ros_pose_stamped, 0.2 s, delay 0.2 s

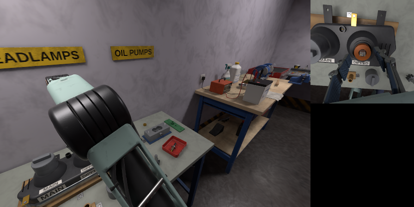R 506 321 183, 1 0 -100, 66 -75 0, 65. Base. Camera 8 110 593, 86 -25 -44, -28 -96 0
pose: {position: {x: 0.5062, y: 0.3205, z: 0.1827}, orientation: {x: 0.936, y: 0.353, z: 0.004, w: 0.000}}
gripper: {position: 0.0646}
base: {forward: 0.0000, left: 0.0000, turn_left: 0.000}

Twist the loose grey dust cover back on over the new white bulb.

pose: {position: {x: 0.4712, y: 0.2898, z: 0.2267}, orientation: {x: 0.863, y: 0.505, z: 0.003, w: 0.002}}
gripper: {position: 0.0395}
base: {forward: -0.0001, left: 0.0001, turn_left: 0.000}
